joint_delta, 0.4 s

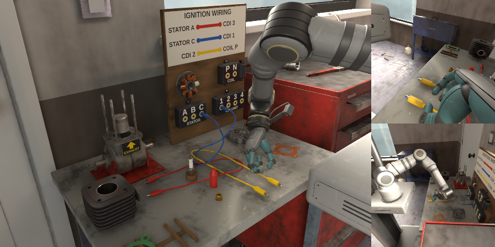R joints -42 71 -51 103 -100 -97 51, 335 99 25, -55 -1 -84, -1 100 0, 10, tips 15 24 91, 14 56 92, 5 36 62. Torso joints 586. Base. Camera -74 629 440, 75 -53 -39, -59 -81 -5

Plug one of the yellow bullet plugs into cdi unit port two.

R490502506517504514488501t500500500i500500500m500500500
